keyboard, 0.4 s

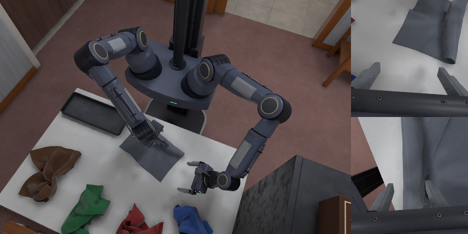R -38 1068 466, 20 94 29, -53 35 -78, 60. L 93 1084 285, -66 71 26, 36 0 93, 110. Base. Camera 1940, 4 88 47, 100 -5 0

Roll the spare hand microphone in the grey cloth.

R> f24
